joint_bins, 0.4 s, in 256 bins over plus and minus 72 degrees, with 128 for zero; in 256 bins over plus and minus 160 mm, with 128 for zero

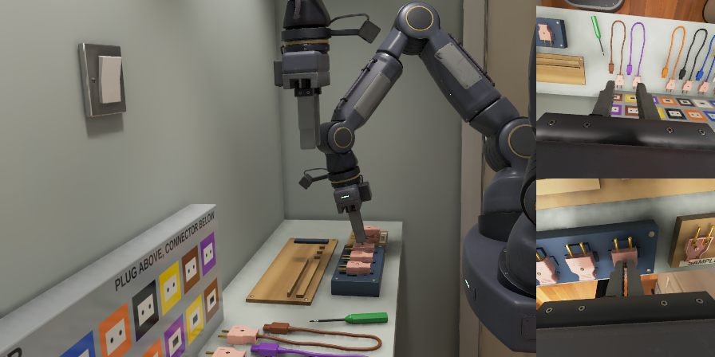R joints -8 38 8 108 -28 56 37, 383 -129 66, -22 -5 -97, 1 -100 5, 4. L joints -15 7 -9 87 -19 88 7, 413 269 326, -1 0 -100, 0 100 0, 30. Torso joints 514. Base. Camera 269 1054 417, 25 -95 -18, -97 -25 -5

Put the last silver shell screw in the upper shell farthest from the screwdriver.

124 123 125 137 121 116 136 0 128 128 128 128 128 128 128 69 128 128 128 128
